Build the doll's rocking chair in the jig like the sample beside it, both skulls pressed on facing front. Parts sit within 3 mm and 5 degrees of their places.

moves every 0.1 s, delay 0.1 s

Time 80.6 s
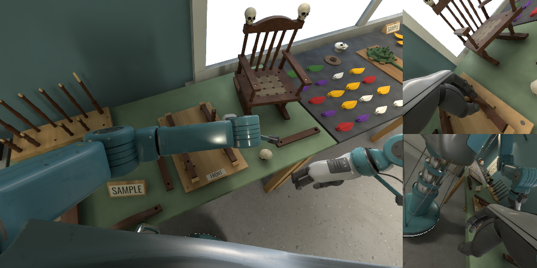C557 R573632292499600501400499509035t515522625i524572626m507571626e631549240 L521636334499600499515499401012t515467625i524441625m507440625e453586294

Lt500503500i500496500m500496500
Lt500507500i500492500m500493500
hold
hold
hold
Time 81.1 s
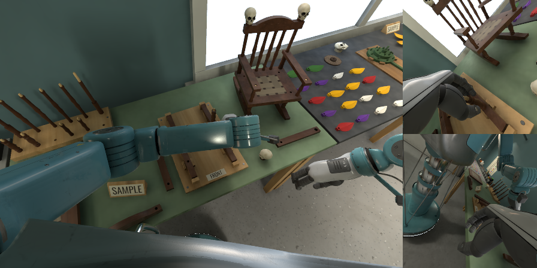C557 R573632292499600501400499509035t515522625i524572626m507571626e631549240 L521636334499600499515499401027t515474625i524432625m507432625e453586294

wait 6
L500499500
L500498500
L500493500
L500487500
L500480500
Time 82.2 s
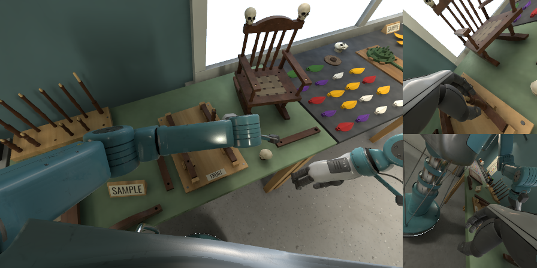C557 R573632292499600501400499509035t515522625i524572626m507571626e631549240 L521635333499600499515499401028t515475625i524431625m507432625e453585295

L500474500e499490508
L496475501t500499499i500501500m500501500
L490485501
L484495502t500499500
L478500503
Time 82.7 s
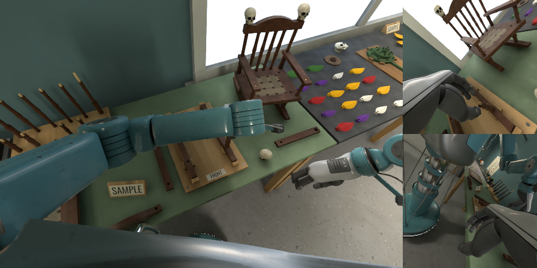C557 R573632292499600501400499509035t515522625i524572626m507571626e631549240 L518624334499600499515499401027t515474624i524432625m507432625e449582298

L473502503
L469504503
L471505503e471501500
L477504503
L485502502
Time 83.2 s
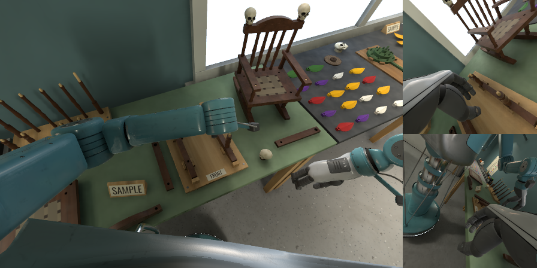C557 R573632292499600501400499509035t515522625i524572626m507571626e631549240 L504625335499600499515499401026t515474625i524432625m507432625e435583298

hold
hold
hold
hold
B500500501
B498504509
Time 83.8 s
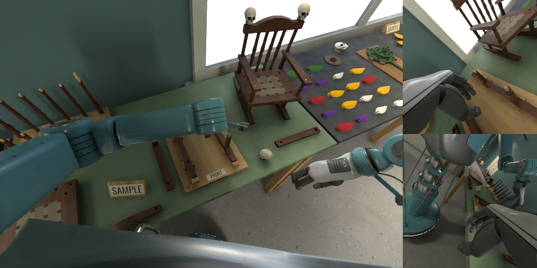C557 R573632292499600501400499509035t515522625i524572626m507571626e631549240 L501626336499600499515499401026t515474625i524432625m507432625e433584298

B495512525
B492520541
B490526554
B488529562
L500500500 B486530564
